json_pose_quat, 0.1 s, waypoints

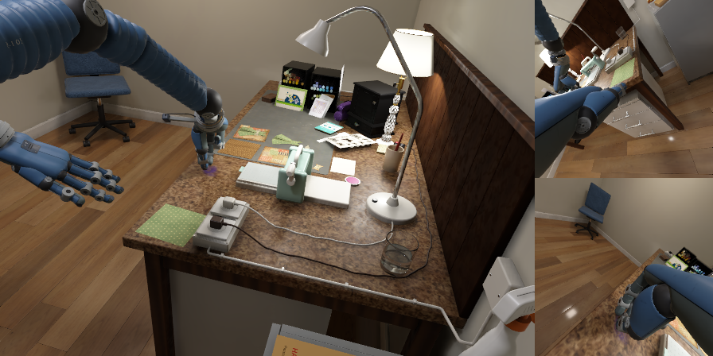R 940 -361 803, 5 1 -100, 96 28 6, 3, tips 27 60 198, 42 88 200, 11 90 200, -18 67 93. L 582 -55 779, 18 6 -98, -39 92 -2, 43, tips 92 -165 118, 46 -224 160, 8 -245 162, -30 -231 155. Camera -139 -806 1428, 85 17 -51, 24 -97 8
{"right": {"position": [0.940, -0.361, 0.803], "rotation": [0.018, 0.600, 0.799, 0.022], "gripper": 0.003, "thumb": [0.027, 0.060, 0.198], "index": [0.042, 0.088, 0.200], "middle": [0.011, 0.090, 0.200], "ring": [-0.018, 0.067, 0.093]}, "left": {"position": [0.582, -0.055, 0.779], "rotation": [0.096, -0.198, 0.975, 0.010], "gripper": 0.043, "thumb": [0.092, -0.165, 0.118], "index": [0.046, -0.224, 0.160], "middle": [0.008, -0.245, 0.162], "ring": [-0.030, -0.231, 0.155]}}

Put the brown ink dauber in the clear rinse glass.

{"right": {"position": [0.941, -0.361, 0.834], "rotation": [0.014, 0.601, 0.799, 0.022], "gripper": 0.000, "thumb": [0.028, 0.066, 0.197], "index": [0.041, 0.085, 0.199], "middle": [0.011, 0.087, 0.199], "ring": [-0.018, 0.068, 0.093]}, "left": {"position": [0.583, -0.055, 0.779], "thumb": [0.092, -0.165, 0.119], "index": [0.047, -0.229, 0.154]}}
